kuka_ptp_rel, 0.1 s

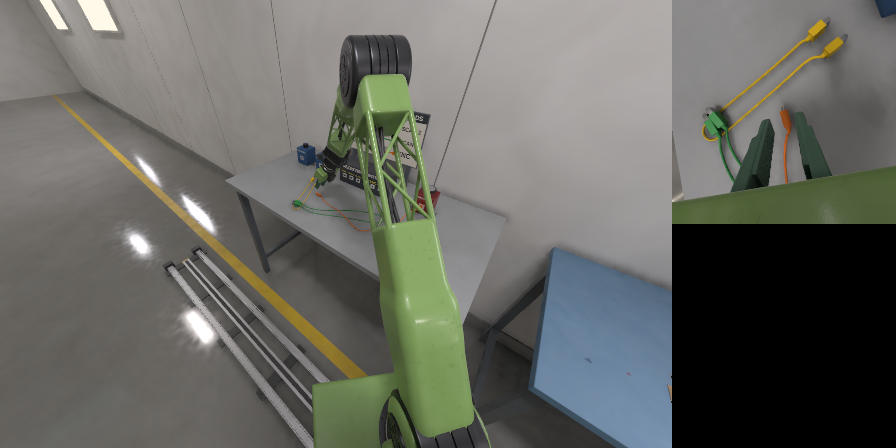R joints -5 43 96 46 24 -75, 988 152 60, 37 32 -87, 66 -75 0, 27. Torso joints 575. Base. Head -7 41. Camera 24 185 654, 75 -9 -66, -12 -99 0

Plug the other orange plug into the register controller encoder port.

PTP_REL {A1 -0.05, A2 0.06, A3 -0.12, A4 -0.10, A5 0.03, A6 0.16}
